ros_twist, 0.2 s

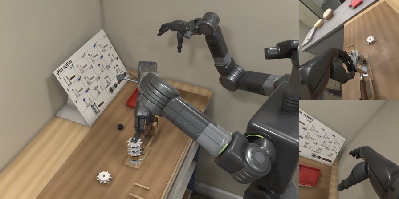R 597 -183 331, 38 0 -92, 92 0 38, 96, tips 15 -12 123, 21 106 124, 4 106 125, -13 107 122, -28 104 102. L 470 174 161, 0 1 -100, 56 -83 -1, 23, tips 14 -27 124, 24 -66 125, 6 -65 125, -10 -43 56, -22 -41 51. Base. Camera -148 914 1100, 47 -61 -64, -78 -62 1

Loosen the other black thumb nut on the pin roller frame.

right_twist: {linear: {x: 0.000, y: 0.000, z: 0.000}, angular: {x: 0.00, y: 0.00, z: 0.00}}
right_gripper: {position: 0.096}
right_thumb: {thumb_x: 0.000, thumb_y: 0.000, thumb_z: 0.000}
right_index: {index_x: 0.000, index_y: 0.000, index_z: 0.000}
right_middle: {middle_x: 0.000, middle_y: 0.000, middle_z: 0.000}
right_ring: {ring_x: 0.000, ring_y: 0.000, ring_z: 0.000}
right_little: {little_x: 0.000, little_y: 0.000, little_z: 0.000}
left_twist: {linear: {x: -0.001, y: 0.000, z: -0.001}, angular: {x: -0.03, y: -0.02, z: -1.19}}
left_gripper: {position: 0.027}
left_thumb: {thumb_x: 0.000, thumb_y: 0.005, thumb_z: 0.001}
left_index: {index_x: 0.001, index_y: -0.010, index_z: 0.000}
left_middle: {middle_x: 0.000, middle_y: -0.006, middle_z: 0.001}
left_ring: {ring_x: 0.000, ring_y: 0.000, ring_z: 0.000}
left_little: {little_x: 0.000, little_y: 0.000, little_z: 0.000}
cmd_vel: {linear: {x: 0.000, y: 0.000}, angular: {z: 0.00}}
